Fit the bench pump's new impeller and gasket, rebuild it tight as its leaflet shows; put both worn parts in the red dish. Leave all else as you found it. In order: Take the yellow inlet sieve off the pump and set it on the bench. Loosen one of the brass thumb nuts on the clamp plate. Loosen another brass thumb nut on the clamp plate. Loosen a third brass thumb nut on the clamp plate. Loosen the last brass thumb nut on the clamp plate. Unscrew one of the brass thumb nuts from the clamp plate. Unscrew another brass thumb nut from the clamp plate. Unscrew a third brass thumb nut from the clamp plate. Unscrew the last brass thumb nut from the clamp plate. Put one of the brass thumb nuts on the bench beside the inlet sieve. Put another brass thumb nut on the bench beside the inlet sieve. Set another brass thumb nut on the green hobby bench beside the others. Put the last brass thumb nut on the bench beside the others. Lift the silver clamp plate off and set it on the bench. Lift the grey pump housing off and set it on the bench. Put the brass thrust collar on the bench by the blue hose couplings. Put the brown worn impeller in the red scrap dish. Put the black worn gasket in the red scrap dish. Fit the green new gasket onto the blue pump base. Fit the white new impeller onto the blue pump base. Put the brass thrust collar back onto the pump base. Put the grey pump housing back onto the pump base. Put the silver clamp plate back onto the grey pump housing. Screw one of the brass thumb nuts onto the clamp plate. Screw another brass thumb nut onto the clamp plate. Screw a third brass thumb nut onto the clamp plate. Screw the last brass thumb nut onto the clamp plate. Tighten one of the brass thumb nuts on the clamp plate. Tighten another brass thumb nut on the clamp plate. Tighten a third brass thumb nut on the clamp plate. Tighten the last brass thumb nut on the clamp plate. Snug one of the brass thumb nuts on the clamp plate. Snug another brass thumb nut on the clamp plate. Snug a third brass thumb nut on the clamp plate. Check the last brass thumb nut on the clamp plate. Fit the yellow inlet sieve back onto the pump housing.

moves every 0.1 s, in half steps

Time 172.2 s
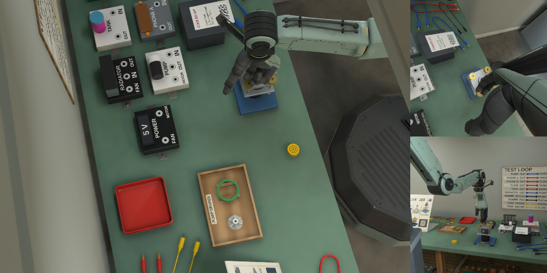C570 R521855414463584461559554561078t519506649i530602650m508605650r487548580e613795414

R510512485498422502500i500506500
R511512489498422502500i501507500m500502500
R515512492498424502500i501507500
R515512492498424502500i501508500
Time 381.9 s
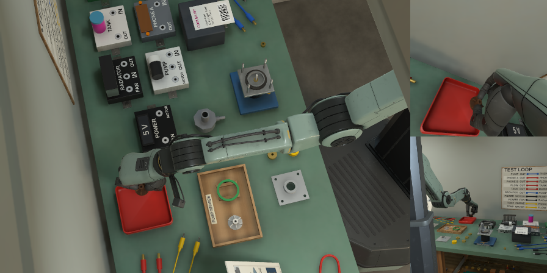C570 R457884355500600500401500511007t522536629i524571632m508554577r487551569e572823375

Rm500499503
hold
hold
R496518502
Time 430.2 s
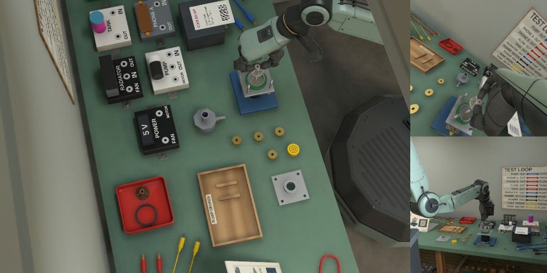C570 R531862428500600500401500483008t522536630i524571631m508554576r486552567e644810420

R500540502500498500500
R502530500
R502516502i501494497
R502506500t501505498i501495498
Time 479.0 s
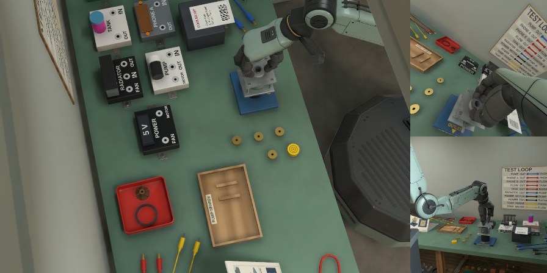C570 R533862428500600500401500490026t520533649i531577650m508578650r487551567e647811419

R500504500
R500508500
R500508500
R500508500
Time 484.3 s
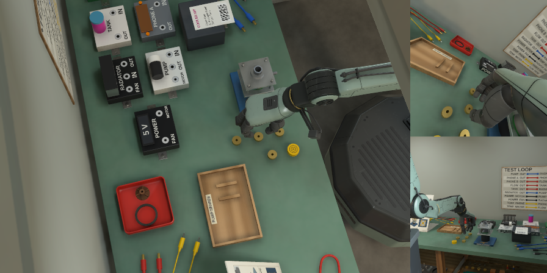C570 R535883393500600500400500502030t519532648i531580650m508581650r487549580e649812409

R502500500
hold
hold
hold
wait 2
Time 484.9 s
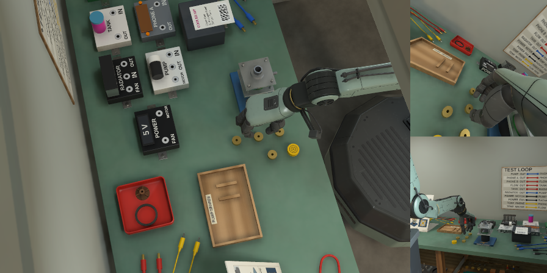C570 R535883393500600500400500502030t519532648i531580650m508581650r487549580e650812409

R500514500
R502530498
R502538498
R500536500
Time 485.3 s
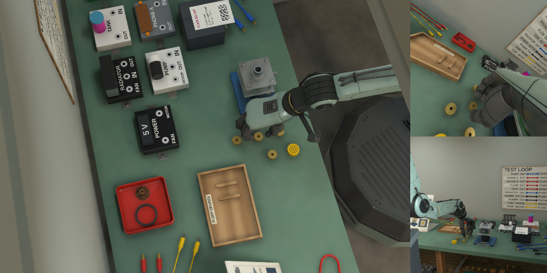C570 R535889393500600500400500502030t519532648i531580650m508581650r487549580e648812409

R500528500
R500520500500500500500
R500510500
hold
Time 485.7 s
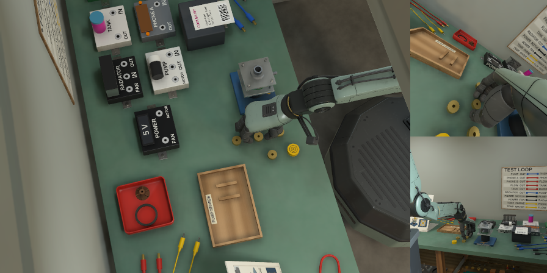C570 R535893393500600500400500502030t519532648i531580650m508581650r487549580e647811409

hold
Rt500501500i500498500m500499500
Rt500504500i500495500m500495500
Ri500495500
Rt500504500i500495500m500495500
Rt500504500i500495500m500495500
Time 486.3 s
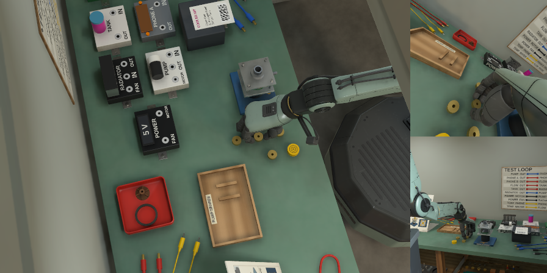C570 R535893393500600500400500502021t520535648i531575650m508576650r487549580e647811409

Ri500495500m500495500
Rt500499500i500499500m500498500
Rt500504499i499498499m500499499r500500499
Rt501510497i499496498m500497498r500500496
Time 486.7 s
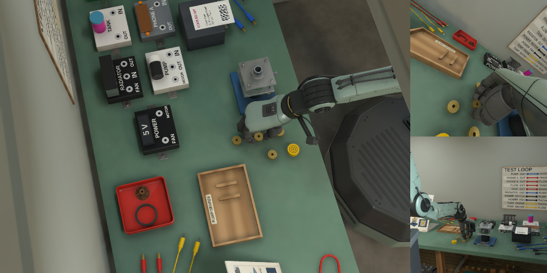C570 R535893393500600500400500502018t519536649i531573650m508574650r487549579e647811409

Rt501514496i499494498m500495498
Rr500500496
Rt501512497i499494498r500500497
Rm499494497r500500497
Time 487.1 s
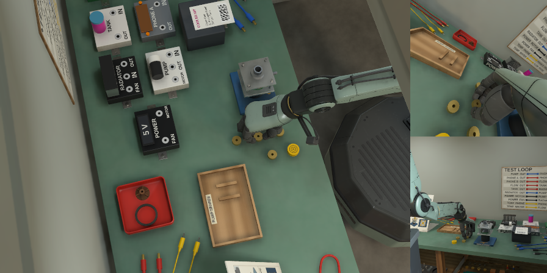C570 R535893393500600500400500502016t519538648i531572650m508574650r487549574e647811409

Rr500500497
Rr500501497
hold
Rm500495498r500501497
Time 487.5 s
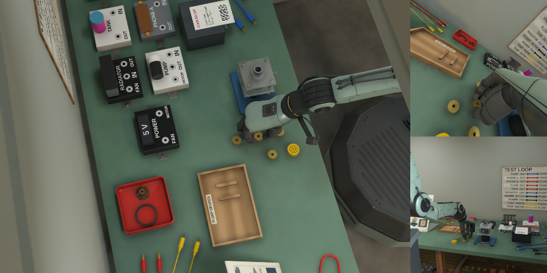C570 R535893393500600500400500502016t519538648i531572650m507573649r487550571e647811409

hold
Rr500501497
hold
R500496500
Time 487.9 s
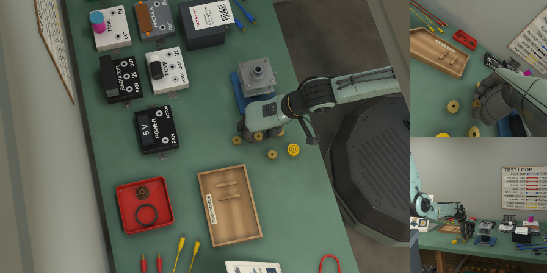C570 R535893393500600500400500502016t519538648i531572650m508573649r487551568e647811409

R500494500
R500492500
R500490500
R500486500
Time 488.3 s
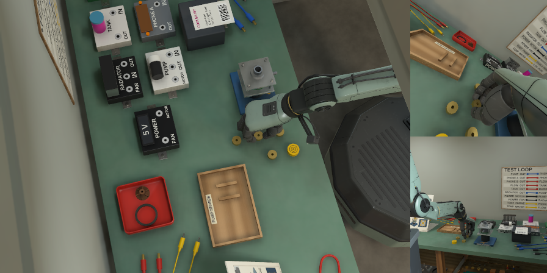C570 R535891393500600500400500502016t519538648i531572650m508573649r487551568e648811409

R502482500
R500478500
R500476500
R500478500
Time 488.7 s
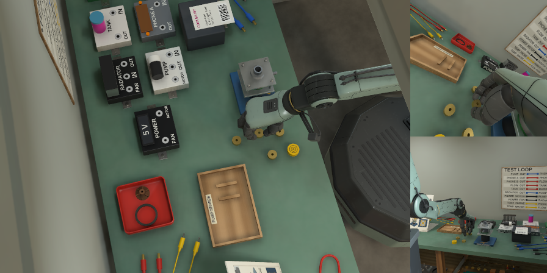C570 R535886393500600500400500502016t519538648i531572650m508573649r487551568e649812409

R502488500
R500496500
hold
hold
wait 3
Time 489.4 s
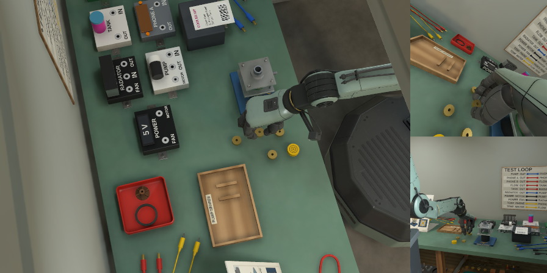C570 R535885393500600500400500502016t519538648i531572650m508573649r487551568e649812409

R500480500
R500458500
R500446500
R500440502
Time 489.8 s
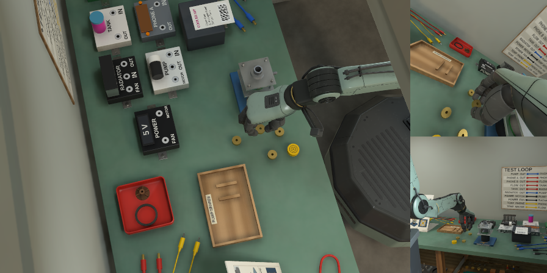C570 R535878393500600500400500502016t519538648i531572650m508573649r487551568e651812409

R501430512
R502424524500502498500
R504424543500504498500
R505428559500506500500
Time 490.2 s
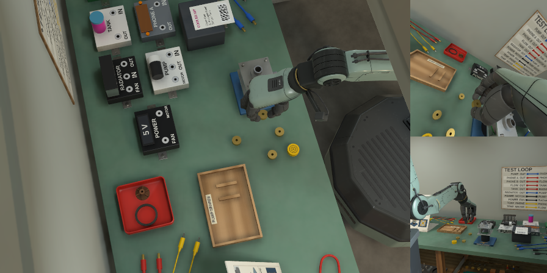C570 R536861398500600500400500503016t519538648i531572650m508573649r487551568e652812411

R505440573
R508454585500504498500
R508468591500504498500
R508480593500504498500
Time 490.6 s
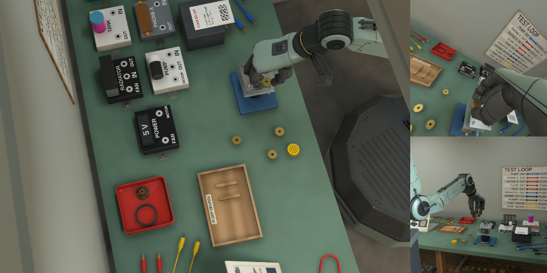C570 R537850416500600500400500507016t519538648i531572650m508573649r487551568e652812414

R508498593500504498500
R508514589502504500500
R508530567502504500500
R505540539
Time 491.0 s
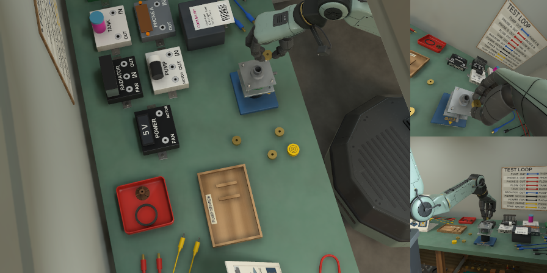C570 R539853435500600499400500510016t519538648i531572650m508573649r487551568e652812418

R503540516
R502532504
R500516500
R500504500500502500500
